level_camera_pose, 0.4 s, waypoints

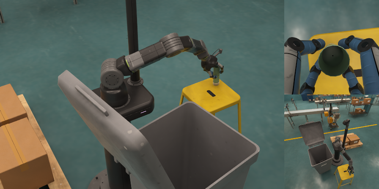R 401 1438 2012, 50 84 20, -28 38 -88, 40, tips 0 -27 146, 27 0 146, 0 29 146, -28 0 146. Camera 2183, -2 62 78, 100 4 0
R600860753550584520472538412040t500500500i500500500m500500500r500500500

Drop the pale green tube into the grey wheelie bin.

R600845752550584520471538412023t500508497i488499496m500488496r511500496
